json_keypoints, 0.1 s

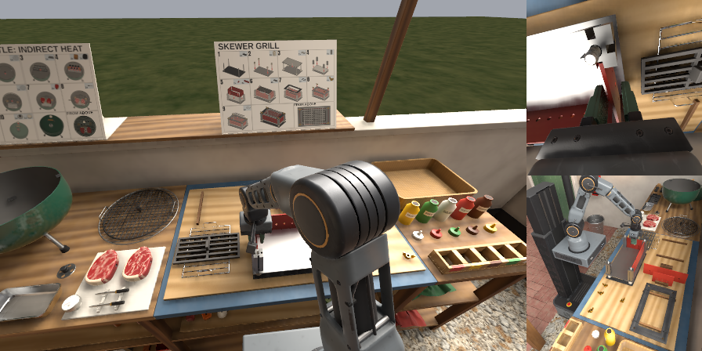R 429 144 123, -1 0 -100, -1 100 0, 24. Base. Camera 25 159 718, 77 -7 -63, -9 -100 0
{"arm": {"points": [430.8, 144.3, 243.1, 429.5, 122.4, 123.1, 429.0, 166.5, 123.2]}, "base": [0.0, 0.0, 0.000]}

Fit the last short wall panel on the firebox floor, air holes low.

{"arm": {"points": [431.6, 143.8, 261.1, 430.4, 121.9, 141.0, 429.9, 166.0, 141.1]}}
